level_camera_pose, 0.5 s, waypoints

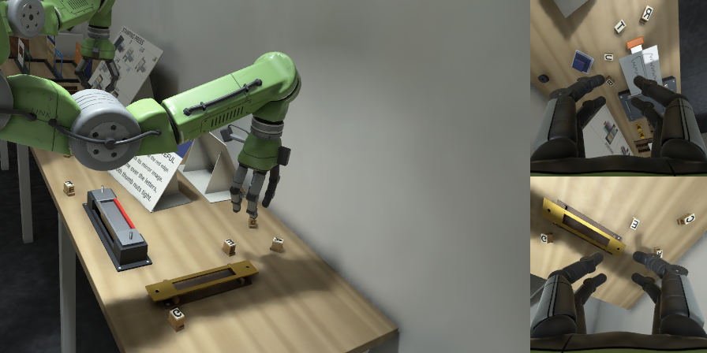R 52 430 774, 0 100 1, 42 -1 91, 40, tips 18 -28 146, 18 28 147, -18 28 147, -18 -27 147. L -433 425 1322, 0 100 0, -98 0 -22, 40, tips 18 28 146, 18 -28 147, -18 -28 147, -18 28 147. Base. Camera 600, 8 43 90, 98 -18 0
R513607444500600501542499591040t500500500i500500500m500500500r500500500 L392606580500600500402500478040t500500500i500500500m500500500r500500500 B500500500

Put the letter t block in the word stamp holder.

R518614450500600500492500600040 L394615571500600500409500459040
